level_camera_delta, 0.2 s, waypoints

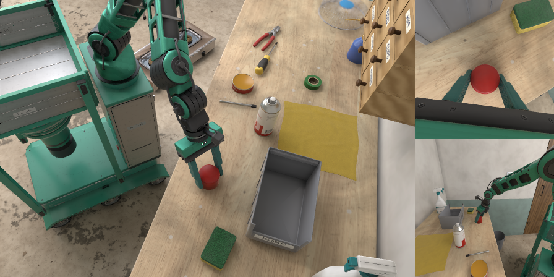R 37 856 418, 22 93 -30, -81 0 -59, 64. Camera 880, 3 84 54, 100 -4 0

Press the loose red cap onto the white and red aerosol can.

R502479502500500500491
